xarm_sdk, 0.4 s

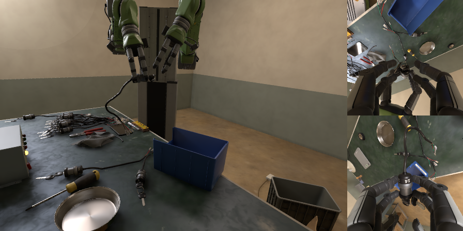R 539 54 337, 34 31 -89, -88 -22 -42, 23, tips 18 -19 146, 18 20 146, -18 22 146, -18 -21 146. L 509 122 373, 31 -38 -87, 93 29 21, 36, tips 18 26 147, 18 -26 146, -18 -26 146, -18 26 146. Camera 1193 239 416, -95 -9 -31, -10 99 5
right.set_servo_cartesian([539.0, 53.7, 337.2, -154.8, 11.1, -70.6])
right.set_gripper_position(157)
right.move_thumb(18.5, -19.3, 146.3)
right.move_index(18.4, 20.0, 146.5)
right.move_middle(-18.4, 22.5, 145.8)
right.move_ring(-18.4, -20.5, 145.9)
left.set_servo_cartesian([509.2, 122.0, 373.4, 166.6, 26.2, 101.4])
left.set_gripper_position(244)
left.move_thumb(18.4, 26.1, 146.8)
left.move_index(18.4, -26.1, 146.5)
left.move_middle(-18.4, -26.1, 146.5)
left.move_ring(-18.4, 26.1, 146.5)

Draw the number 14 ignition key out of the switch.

right.set_servo_cartesian([542.3, 46.8, 336.3, -154.7, 8.8, -70.6])
right.set_gripper_position(57)
right.move_thumb(18.5, -7.7, 142.1)
right.move_index(18.4, 3.4, 140.9)
right.move_middle(-18.4, 7.3, 141.1)
right.move_ring(-18.4, -5.6, 140.6)
left.set_gripper_position(246)
left.move_thumb(18.4, 25.8, 146.9)
left.move_index(18.4, -26.4, 146.5)
left.move_middle(-18.4, -26.4, 146.5)
left.move_ring(-18.4, 26.4, 146.5)
